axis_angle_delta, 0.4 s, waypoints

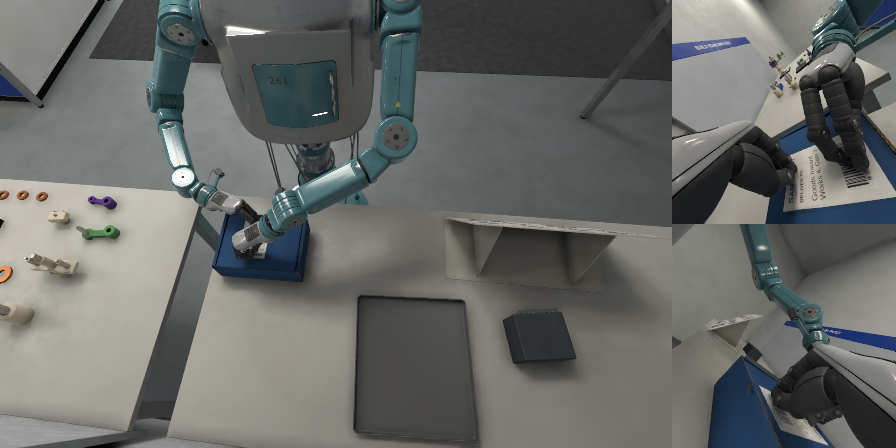R 374 -142 913, 33 58 -74, 41 62 67, 0, tips 14 46 123, 21 53 126, 4 51 125. L 461 -151 916, 5 -16 -99, -31 94 -17, 0, tips 15 -46 122, 22 -52 126, 4 -49 124. Base. Camera 821 112 1791, -44 -3 -90, 2 100 -5

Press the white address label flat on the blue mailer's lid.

right position: -0.1 0.0 -0.2; rotation: -0.40 0.56 0.73 0.3; gripper: 0.0; thumb: 0.1 -0.2 0.0; index: 0.0 -0.4 -0.1; middle: 0.1 -0.1 -0.1
left position: -3.5 0.3 -0.5; rotation: 0.88 0.47 -0.06 0.5; thumb: 0.2 -0.7 -0.3; index: -0.2 1.0 -0.3; middle: 0.0 0.3 -0.1
base: 0.0 0.0 0.0
